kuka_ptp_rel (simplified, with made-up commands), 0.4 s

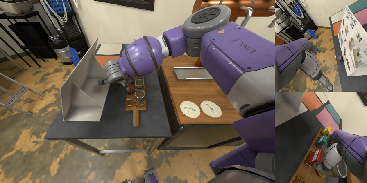R joints 121 23 -118 103 56 -84 101, 528 -109 922, -8 -24 -97, 95 -31 -1, 21, tips 16 21 124, 16 70 125, 7 45 63, -10 43 56. L joints 94 68 -32 120 76 -102 40, 450 300 1183, 0 0 -100, -100 0 0, 96, tips 15 12 123, 21 -106 124, 4 -106 125, -13 -107 122. Torso joints 449. Base. Head -20 50. Camera 151 -26 1330, 61 -22 -77, -34 -94 0

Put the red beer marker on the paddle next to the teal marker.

R: PTP_REL {A1 1.34, A2 -0.36, A3 -1.38, A4 0.30, A5 0.44, A6 0.88, A7 0.92}
R: GRIP(6.0)
L: PTP_REL {A1 1.45, A2 -0.50, A3 0.31, A4 -0.29, A5 0.33, A6 -1.14, A7 -0.03}
SET_torso({t1 -4.9})
